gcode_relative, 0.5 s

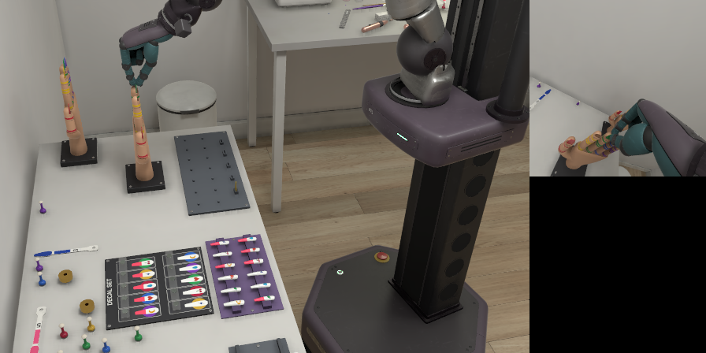R 630 -208 1022, 15 -10 -98, 89 -42 18, 0, tips 16 41 124, 17 53 126, 7 45 63, -10 43 56, -22 41 51. Base. Camera 922 966 1629, -37 -72 -58, -90 44 1

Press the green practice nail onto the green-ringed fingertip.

G91 G1 X-1.0 Y-0.1 Z-6.2
M100 (thumb) 2.5 17.1 -9.5
M100 (index) 3.8 -17.6 -11.4
